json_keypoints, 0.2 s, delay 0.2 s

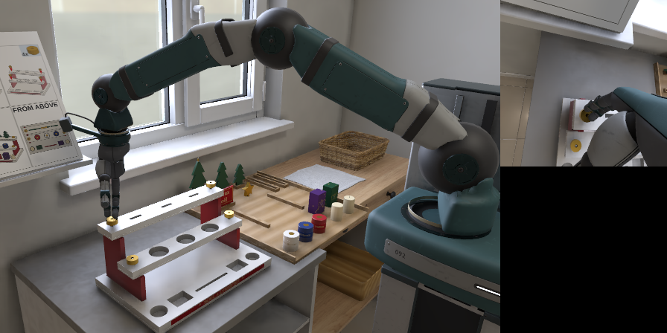R 350 -568 1031, 36 46 -81, -46 -66 -59, 96, tips 15 -12 123, 23 110 123, 6 104 126. Base. Camera 763 198 1439, -70 -63 -35, -68 73 3
{"arm": {"points": [305.9, -623.7, 1128.1, 376.3, -529.5, 1065.3, 322.8, -606.6, 997.0], "thumb": [14.8, -11.9, 123.0], "index": [23.2, 110.0, 122.5], "middle": [6.3, 103.7, 125.9]}, "base": [0.0, 0.0, 0.000]}

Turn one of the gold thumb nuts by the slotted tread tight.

{"arm": {"points": [294.8, -601.0, 1118.2, 413.5, -594.8, 1057.7, 321.2, -600.0, 987.5], "thumb": [14.8, -12.2, 123.5], "index": [24.2, 106.6, 124.0], "middle": [4.3, 116.9, 123.7]}}
